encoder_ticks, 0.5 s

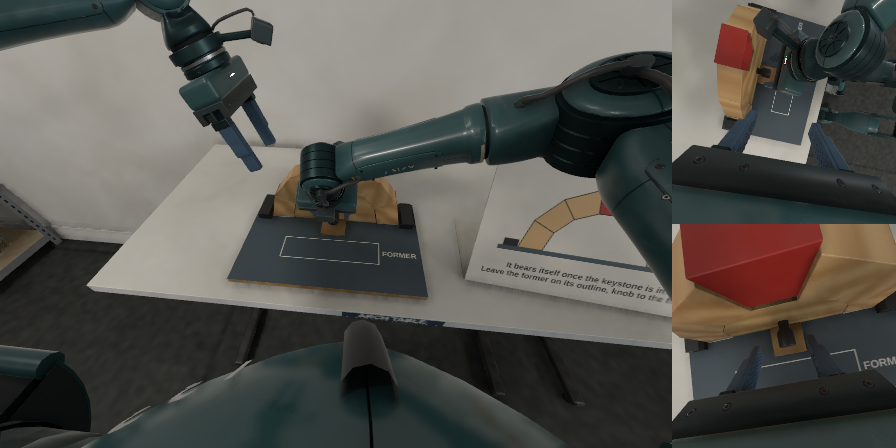R joints 103 2 -113 90 -108 68 -84, 512 57 73, 50 0 -87, 0 -100 0, 60. L joints 121 47 -105 97 124 -80 -43, 463 166 250, 1 -34 -94, -100 -1 -1, 72. Torso joints 265. Base. Camera 109 8 452, 69 7 -72, 9 -100 0
3218,2066,766,3070,815,2821,1087,60,3425,2587,849,3147,3462,1135,1564,72,265,0,0,2048

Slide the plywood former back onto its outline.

3161,2052,732,3003,778,2773,1065,46,3424,2588,849,3147,3462,1135,1564,72,265,0,0,2048
